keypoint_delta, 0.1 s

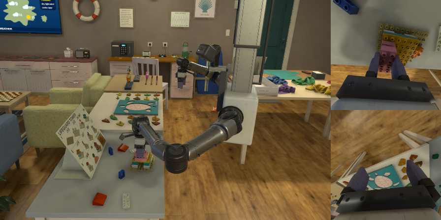R 138 540 1958, 0 100 0, -25 0 -97, 94. L -115 734 1263, -1 100 0, 9 0 100, 30. Base. Camera 832, 1 36 93, 100 -2 0

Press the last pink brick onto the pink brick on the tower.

L500502501497500470502500530 B500500500
